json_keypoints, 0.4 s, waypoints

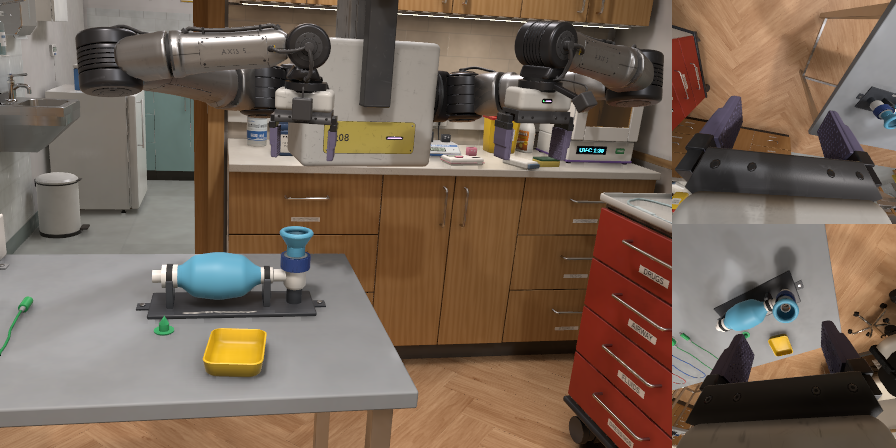R 355 -207 276, -1 0 -100, 32 95 0, 84. L 479 155 301, 0 0 -100, 0 -100 0, 94. Base. Camera 1420 -442 474, -92 26 -29, 26 97 6
{"right": {"points": [355.5, -207.1, 396.4, 337.9, -256.4, 276.5, 371.6, -157.9, 276.3]}, "left": {"points": [478.6, 155.0, 421.1, 478.6, 98.0, 301.1, 478.5, 212.0, 301.1]}, "base": [0.0, 0.0, 0.000]}

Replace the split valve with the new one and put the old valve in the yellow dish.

{"right": {"points": [391.0, -220.3, 293.3, 353.5, -256.4, 173.3, 428.6, -184.4, 173.3]}, "left": {"points": [478.6, 155.0, 421.1, 478.6, 97.9, 301.1, 478.5, 211.9, 301.1]}, "base": [0.0, -0.1, 0.000]}
